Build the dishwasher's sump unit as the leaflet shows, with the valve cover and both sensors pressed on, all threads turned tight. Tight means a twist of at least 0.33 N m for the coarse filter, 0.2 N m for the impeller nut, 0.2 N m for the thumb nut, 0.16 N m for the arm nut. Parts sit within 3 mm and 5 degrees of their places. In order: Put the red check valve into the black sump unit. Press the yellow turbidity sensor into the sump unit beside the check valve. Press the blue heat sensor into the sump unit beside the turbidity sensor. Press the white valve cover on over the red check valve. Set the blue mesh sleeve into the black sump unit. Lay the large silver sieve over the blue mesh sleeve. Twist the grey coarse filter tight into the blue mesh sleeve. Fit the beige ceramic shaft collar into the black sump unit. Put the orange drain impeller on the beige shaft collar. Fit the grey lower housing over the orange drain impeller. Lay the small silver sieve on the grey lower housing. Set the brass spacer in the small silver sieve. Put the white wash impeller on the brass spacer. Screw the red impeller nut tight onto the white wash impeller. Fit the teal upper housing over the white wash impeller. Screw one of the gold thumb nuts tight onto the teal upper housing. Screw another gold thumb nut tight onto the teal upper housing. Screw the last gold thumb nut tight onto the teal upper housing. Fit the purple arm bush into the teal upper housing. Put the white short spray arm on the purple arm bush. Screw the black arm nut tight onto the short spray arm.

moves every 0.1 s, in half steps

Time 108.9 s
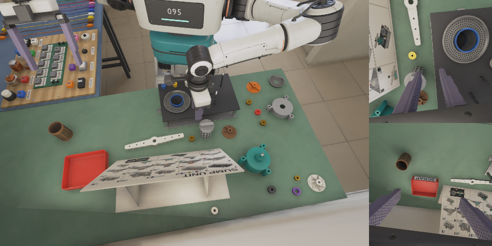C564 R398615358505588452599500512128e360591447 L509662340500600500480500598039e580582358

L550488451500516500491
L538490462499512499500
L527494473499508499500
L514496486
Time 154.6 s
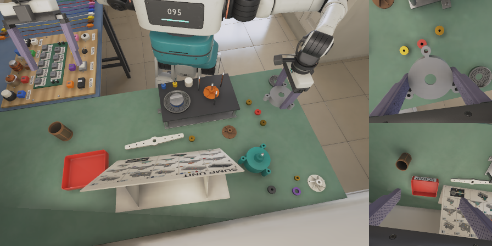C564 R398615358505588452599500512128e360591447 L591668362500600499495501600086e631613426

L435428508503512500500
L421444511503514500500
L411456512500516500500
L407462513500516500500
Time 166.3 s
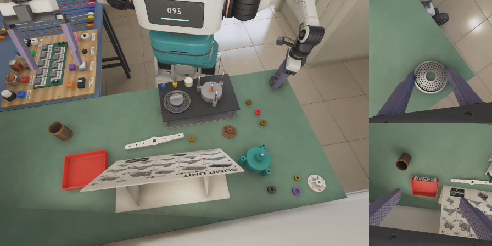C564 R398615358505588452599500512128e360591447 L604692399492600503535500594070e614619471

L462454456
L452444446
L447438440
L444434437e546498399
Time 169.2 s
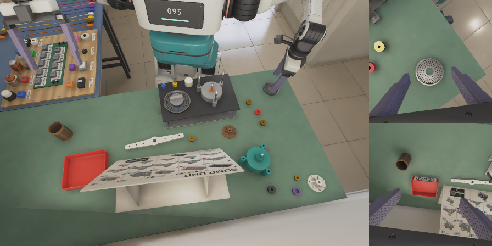C564 R398615358505588452599500512128e360591447 L597683390492600503535500594090e621618461

L497544494
L499548496
L499540499
L497524500
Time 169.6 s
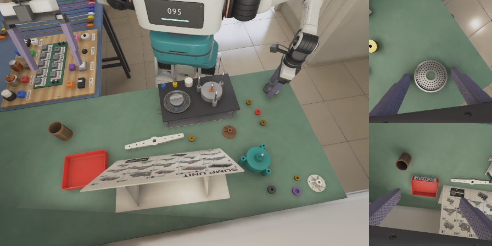C564 R398615358505588452599500512128e360591447 L596692389492600504535500594090e622617459

hold
hold
L500498500500500500469
hold
hold
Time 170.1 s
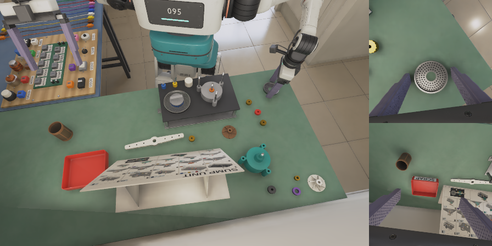C564 R398615358505588452599500512128e360591447 L596693389492600503535500594078e622617459

hold
hold
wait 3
L490484490e506506489
L476462479e513510470
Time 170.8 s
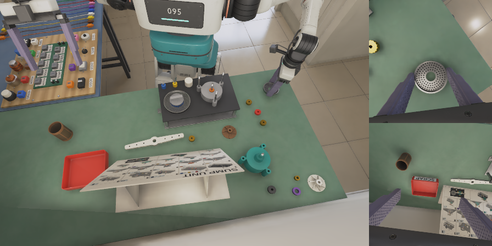C564 R398615358505588452599500512128e360591447 L596691388492600503535500594070e623618458

L465442467e522506451
L456430459e529498432
L451422456e529496413
L447418454e525492400
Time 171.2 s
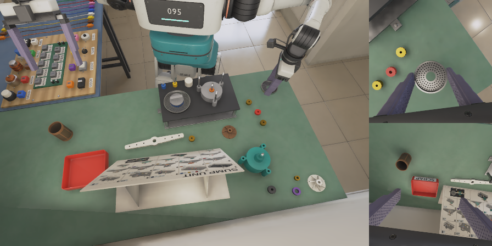C564 R398615358505588452599500511128e360591447 L587677380492600503535500594070e628618443

L445418453e521486393
L442422456
L427434471
L410448485
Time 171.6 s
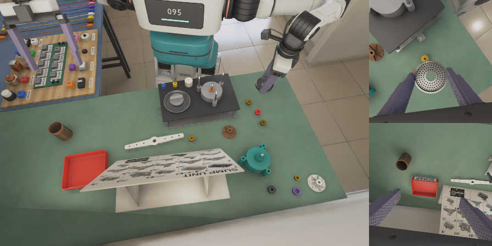C564 R398615358505588452599500511128e360591447 L573660372492600503535500594070e631614419

L400458495
L398462499
L397462501e461452389
L397462501e449448391
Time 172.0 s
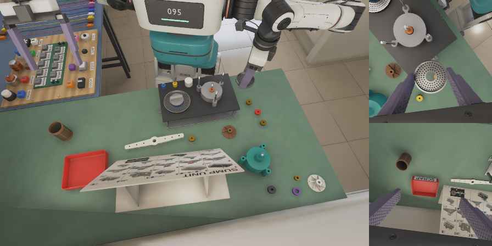C564 R398615358505588452599500511128e360591447 L551651371493600503535500594070e624605393

L397462501e432446393
L400470501
L414500501
L432534502
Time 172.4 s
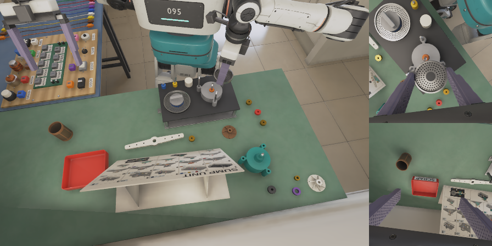C564 R398615358505588452599500511128e360591447 L530646372493600503535499594070e608595372

L456546501
L475540500
L489524500
hold
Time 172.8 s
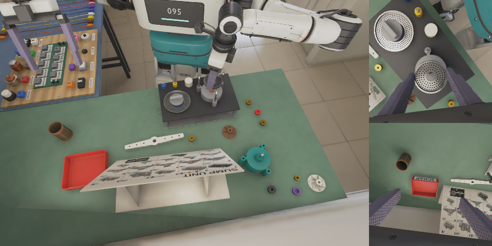C564 R398615358505588452599500512128e360591447 L523654372492600503535500594070e603597367

hold
hold
L501510499
L501520499
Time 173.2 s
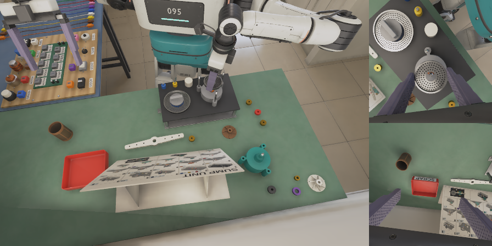C564 R398615358505588452599500512128e360591447 L523656372492600503535500594070e603597367

L501530499
L500534500
L500534500
L500530500e504506501
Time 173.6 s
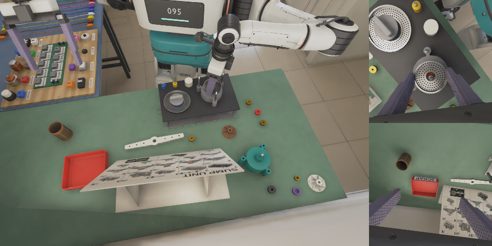C564 R398615358505588452599500512128e360591447 L523663372492600503535500594070e604601366

L500524500
L500516500
L500508500
hold
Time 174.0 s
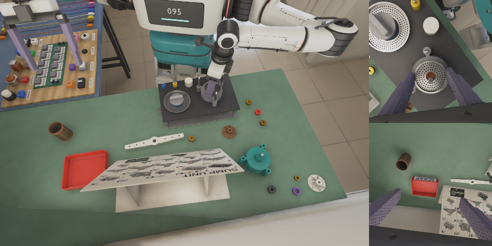C564 R398615358505588452599500512128e360591447 L523666372492600503535500594070e604602366

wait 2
L499500499
L499502499
L500506500
L500510500
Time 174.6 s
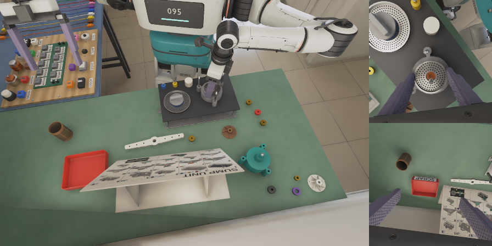C564 R398615358505588452599500512128e360591447 L523667372492600503535500594070e604602366

L500510500
hold
hold
L500500500
hold
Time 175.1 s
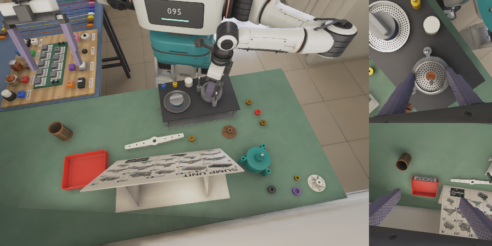C564 R398615358505588452599500512128e360591447 L523667372492600503535500594070e604602366

hold
hold
L500500500500500500512
hold
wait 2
